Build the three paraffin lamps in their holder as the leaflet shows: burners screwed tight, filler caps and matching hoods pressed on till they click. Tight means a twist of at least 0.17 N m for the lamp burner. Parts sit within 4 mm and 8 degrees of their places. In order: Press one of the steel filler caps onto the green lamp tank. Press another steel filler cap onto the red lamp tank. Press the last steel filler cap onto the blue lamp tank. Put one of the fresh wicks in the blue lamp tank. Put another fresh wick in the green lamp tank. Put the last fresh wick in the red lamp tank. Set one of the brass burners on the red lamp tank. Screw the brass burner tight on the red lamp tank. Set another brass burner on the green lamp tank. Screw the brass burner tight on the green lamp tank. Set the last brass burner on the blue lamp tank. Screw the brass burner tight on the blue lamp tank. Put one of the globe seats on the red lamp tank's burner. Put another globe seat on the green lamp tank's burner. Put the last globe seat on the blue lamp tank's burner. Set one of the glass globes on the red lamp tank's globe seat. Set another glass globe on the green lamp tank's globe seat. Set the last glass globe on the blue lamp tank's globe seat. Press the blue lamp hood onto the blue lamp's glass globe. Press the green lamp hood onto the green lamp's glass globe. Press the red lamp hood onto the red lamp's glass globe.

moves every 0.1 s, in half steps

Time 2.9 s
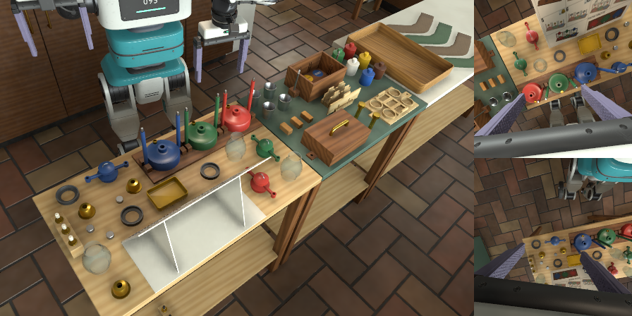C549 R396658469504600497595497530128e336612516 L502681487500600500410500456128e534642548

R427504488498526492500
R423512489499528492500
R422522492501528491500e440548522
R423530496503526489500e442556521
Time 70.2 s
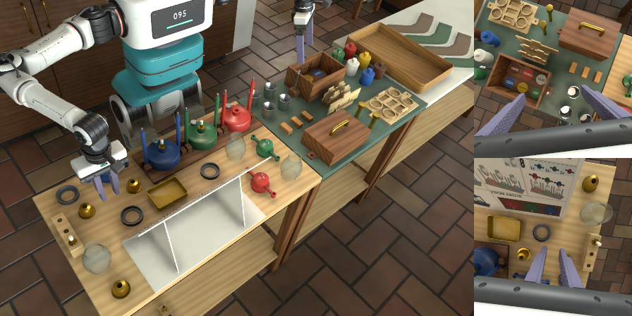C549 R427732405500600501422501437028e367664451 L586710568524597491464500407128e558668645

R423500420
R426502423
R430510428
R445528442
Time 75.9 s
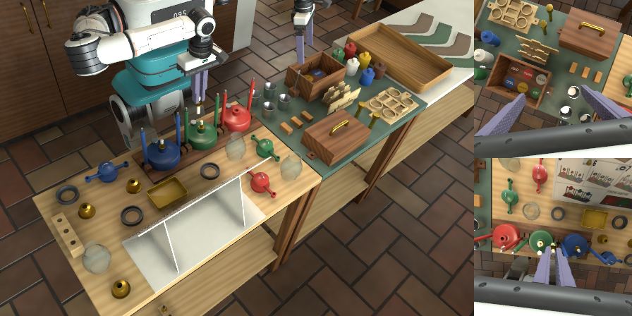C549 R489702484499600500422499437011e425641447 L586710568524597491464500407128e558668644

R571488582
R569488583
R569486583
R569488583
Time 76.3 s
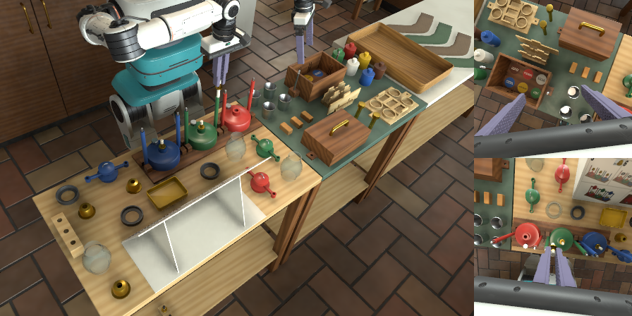C549 R505699503499600500422499437011e445637458 L586710568524597491464500407128e558668644

R569496583
R565514576
R557534565
R541562548
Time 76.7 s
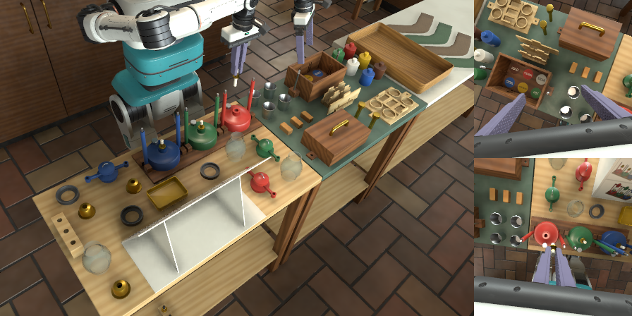C549 R519702520499600500422499437011e461638472 L586710568524597491464500407128e558668644

R526586529
R513598513
R503594503
R500572500
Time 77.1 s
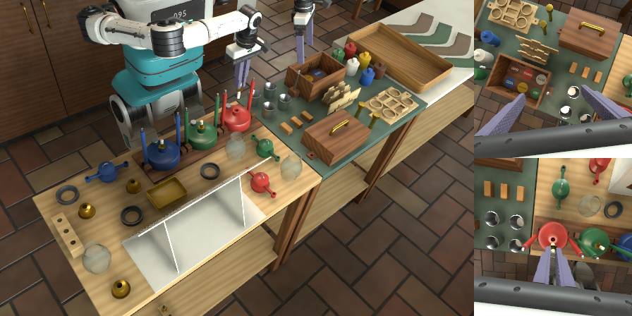C549 R522722524500600500422500437011e467647474 L586710568524597491464500407128e558668645

R500546500
R500522500
hold
hold
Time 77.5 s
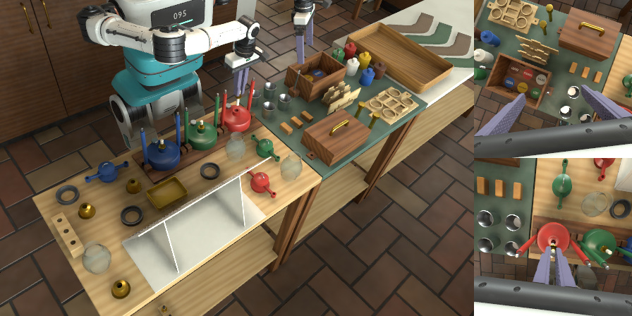C549 R522729524500600500422500437011e467650474 L586710568524597491464500407128e558668645

hold
R499514498
R497528499
R497536499
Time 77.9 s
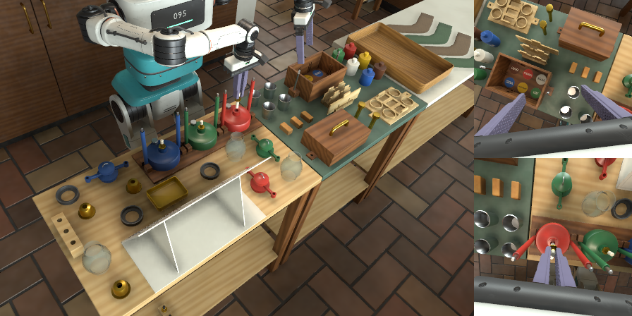C549 R522733524500600500422500437011e468652473 L586710568524597491464500407128e558668645

R500538500
R500540500
R500542500
R500538500
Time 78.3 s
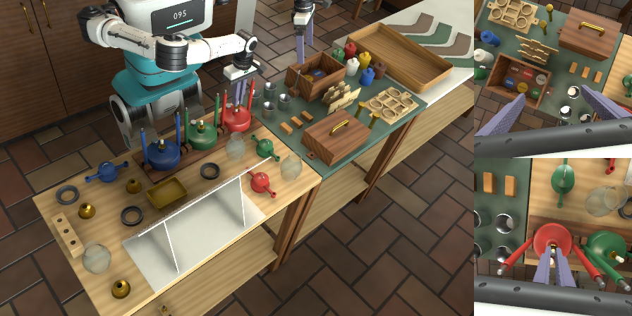C549 R522742524500600500422500437011e469656473 L586710568524597491464500407128e558668645

R500532500
R500518500
hold
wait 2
R500500500500498500513
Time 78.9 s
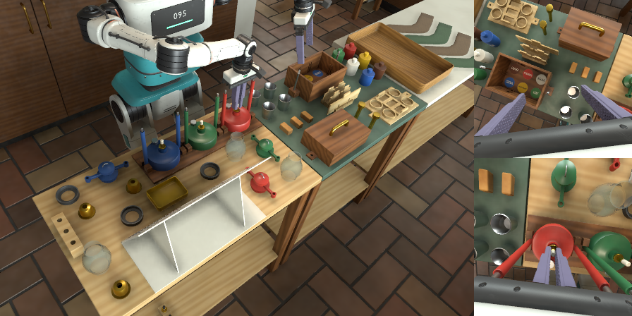C549 R522745524500600500422500437011e469658474 L586710568524597491464500407128e558668645

hold
hold
hold
hold
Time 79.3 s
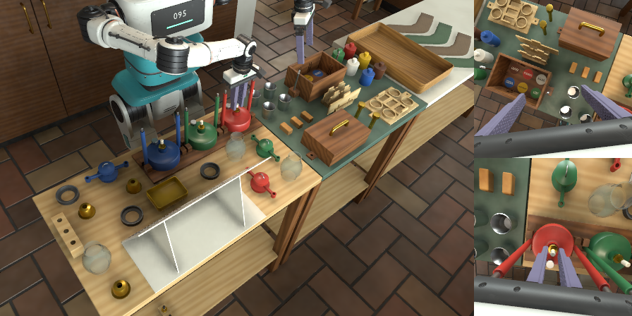C549 R522745524500600500423500437024e469658474 L586710568524597491464500407128e558668645

hold
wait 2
R500486500
R500466500
R500440500
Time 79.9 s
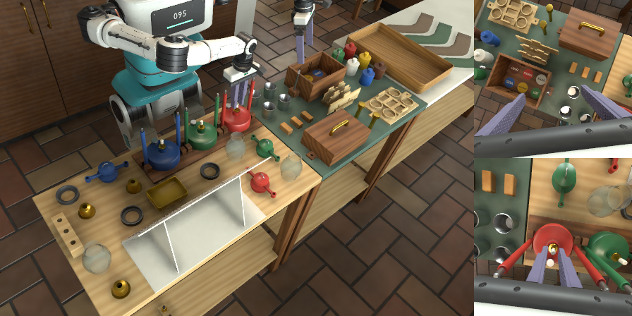C549 R522742524500600500423500437024e469657474 L586710568524597491464500407128e558668645

R499416498
R496402495
R492402488500500500503
R485418473500498500500
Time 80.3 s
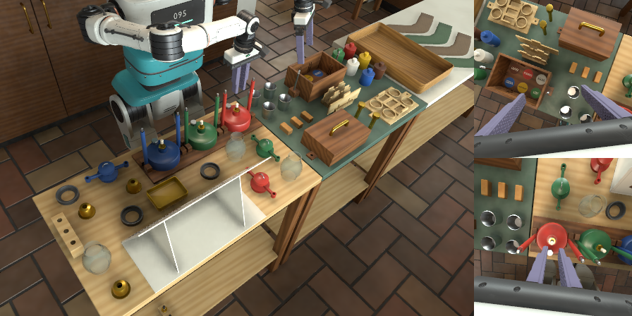C549 R521721522501600500423501437024e465646472 L586710568524597491464500407128e558668645

R476438457501496502507
R464464436501494502500
R455488420501490502507
R449506414501488502500
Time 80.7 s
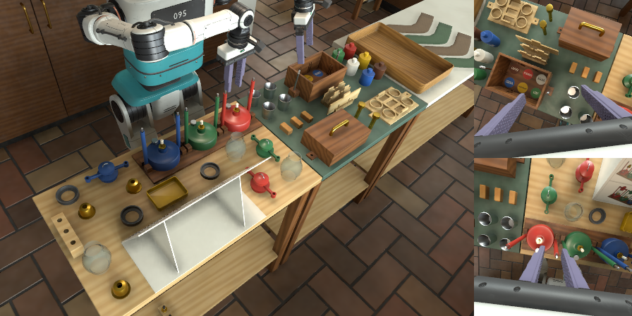C549 R514712509500600500426501433038e454643462 L586710568524597491464500407128e558668645

R447518414498488501507
R443522416498486501500
R441522416501484502508
R438522419501484502500e417514460
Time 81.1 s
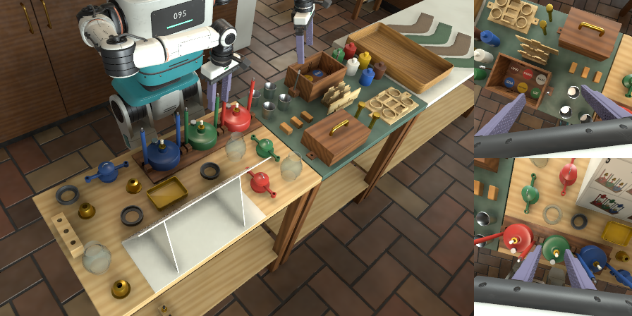C549 R501717490500600501434501425053e437647450 L586710568524597491464500407128e558668645

R434524421498484501503
R433522423498484501500
R430522426499484503500
R425522430501484502500
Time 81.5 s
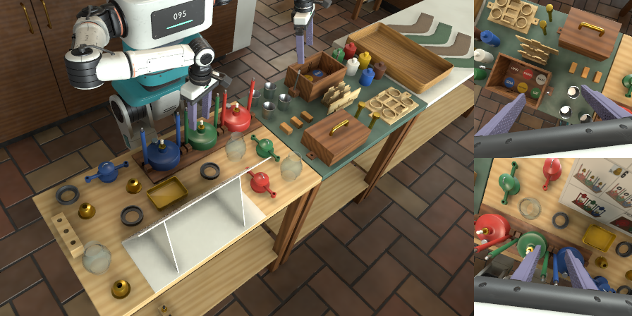C549 R486722473500600500444500417056e417651443 L586710568524597491464500407128e558668645

R423522432500484500500
R420522436498486501500
R419522438498486501500e405514506
R416522443501486502500
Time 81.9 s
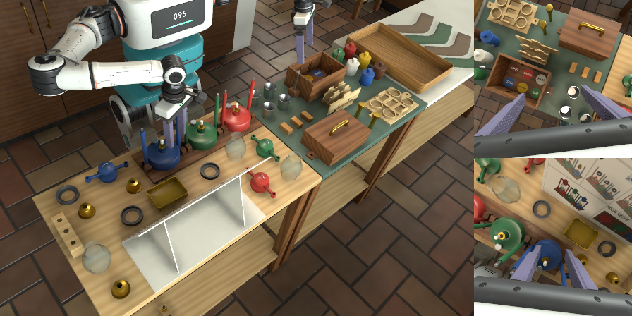C549 R469727458501600500454500411056e395656442 L586710568524597491464500407128e558668645

R413522446501488502500
R412526451499488503500
R415532452498490501500
R421548458500494500500
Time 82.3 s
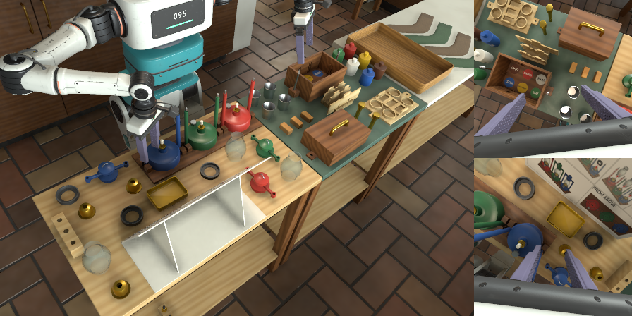C549 R450733446500600500462500408056e374661447 L586710568524597491464500407128e558668645

R432564465501496502500
R451576474
R470580485498500501500
R485564492
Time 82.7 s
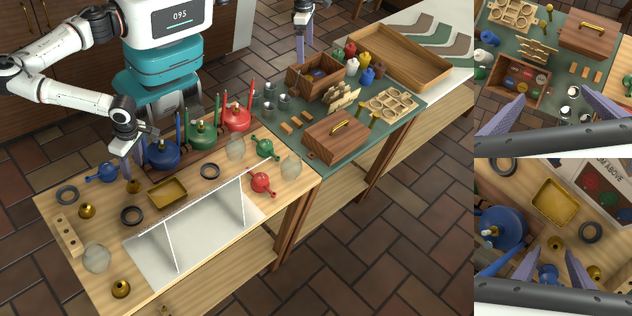C549 R438749441500600501464501407056e365667452 L586710568524597491464500407128e558668645

R495542497
R500520500
R500504500
hold
hold
